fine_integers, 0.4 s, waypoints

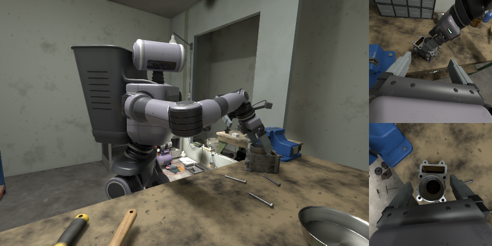R 541 -165 101, 51 16 -85, 29 -96 -1, 94. L 468 -42 160, 41 -78 -47, -89 -46 0, 94. Camera 361 -907 297, -17 97 -17, 98 18 3
54099,-16497,10139,-29082,-4285,-8329,9381,46802,-4241,15980,19812,-12023,11853,9375

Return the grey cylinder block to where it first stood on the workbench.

54160,-16498,9518,-29171,-4435,-8198,5382,46786,-4230,15978,19808,-12023,11855,9374
